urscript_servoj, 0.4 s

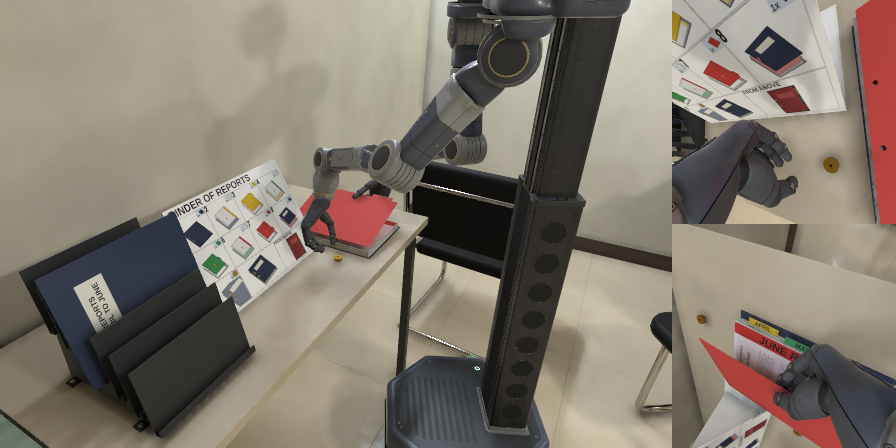R joints 89 -9 -23 73 48 -74 51, 375 -311 93, 78 61 -9, 8 -25 -97, 0, tips 15 41 124, 21 53 125, 4 52 125, -12 49 121, -27 50 109. L joints -17 42 -57 42 19 -78 63, 443 -27 78, -46 15 -88, -88 -22 42, 20, tips 15 -29 124, 21 -64 126, 4 -64 125, -12 -65 122, -28 -67 109. Torso joints 760. Base. Camera 312 1103 739, 8 -88 -47, -100 -9 -1
servoj([1.5468, -0.1543, -0.4096, 1.2781, 0.8353, -1.2998, 0.8979]) # right
rq_move(255) # right
set_thumb([0.015, 0.041, 0.124]) # right
set_index([0.021, 0.053, 0.125]) # right
set_middle([0.004, 0.052, 0.125]) # right
set_ring([-0.012, 0.049, 0.121]) # right
set_little([-0.027, 0.050, 0.109]) # right
servoj([-0.2908, 0.7263, -0.9872, 0.7379, 0.3308, -1.3691, 1.1063]) # left
rq_move(202) # left
set_thumb([0.015, -0.029, 0.124]) # left
set_index([0.021, -0.064, 0.126]) # left
set_middle([0.004, -0.064, 0.125]) # left
set_ring([-0.012, -0.065, 0.122]) # left
set_little([-0.028, -0.067, 0.109]) # left
set_torso([0.760])
set_base([0.000, 0.000, 0.0000])

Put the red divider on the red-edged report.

servoj([1.5398, -0.1435, -0.4148, 1.2333, 0.8502, -1.2713, 0.8778]) # right
rq_move(254) # right
set_thumb([0.016, 0.061, 0.116]) # right
set_index([0.020, 0.041, 0.120]) # right
set_middle([0.005, 0.049, 0.123]) # right
set_ring([-0.012, 0.046, 0.120]) # right
rq_move(203) # left
set_thumb([0.015, -0.030, 0.124]) # left
set_index([0.021, -0.065, 0.126]) # left
set_base([0.000, 0.000, -0.0002])
